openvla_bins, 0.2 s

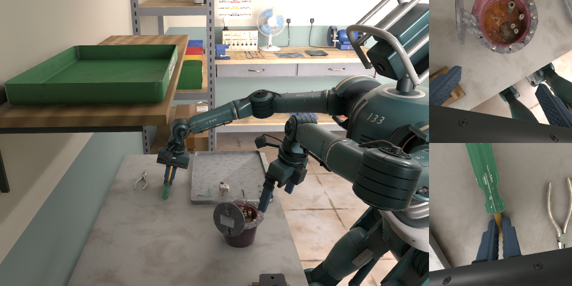R -168 140 1424, -24 91 34, -97 -22 -9, 8. L 160 140 1005, -19 82 54, 67 -29 68, 110. Base. Camera 703, -1 -92 -39

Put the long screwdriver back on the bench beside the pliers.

128 128 128 128 128 128 0 125 162 144 147 114 142 255 128 128 128
